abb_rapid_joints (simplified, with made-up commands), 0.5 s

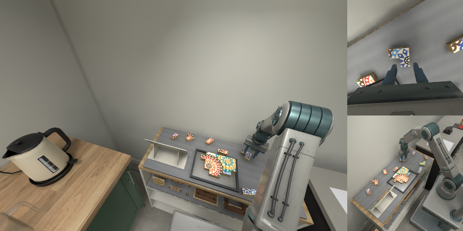R joints 14 43 -2 95 3 42 6, 588 -152 876, 0 0 -100, -41 -91 0, 41. Torso joints 532. Base. Camera 6 174 1555, 75 22 -62, 28 -96 0
MoveAbsJ [14.5,43.0,-2.3,95.0,2.6,42.0,5.9], v10, fine, tool0;
g_MoveTo 41.2;
Set_torso [531.6];
Set_base [0.0,0.0,0.0];

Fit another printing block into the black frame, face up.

MoveAbsJ [14.2,45.1,-2.5,95.3,2.5,39.4,6.1], v50, fine, tool0;
Set_base [0.1,0.0,0.0];
